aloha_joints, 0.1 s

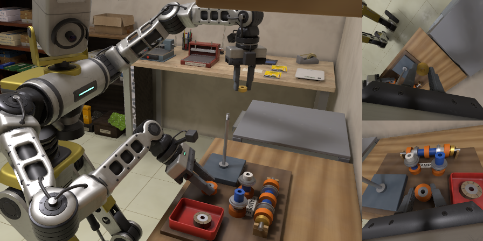R joints 64 37 -71 120 -152 81 65, 509 -79 48, 75 16 -64, 21 -98 0, 40. L joints 131 20 -129 58 -47 94 142, 537 198 234, 0 0 -100, 90 44 0, 29. Torso joints 337. Base. Camera 648 -786 554, -27 87 -41, 95 31 2
[2.292, 0.349, -2.260, 1.012, -0.814, 1.641, 2.476, 0.26, 1.115, 0.638, -1.239, 2.102, -2.657, 1.416, 1.133, 0.36, 0.337, 0.000, 0.000, 0.000]

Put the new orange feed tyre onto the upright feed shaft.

[2.292, 0.350, -2.260, 1.012, -0.814, 1.641, 2.476, 0.00, 1.200, 0.588, -1.183, 2.097, -2.560, 1.504, 1.106, 0.27, 0.337, 0.000, 0.000, 0.000]
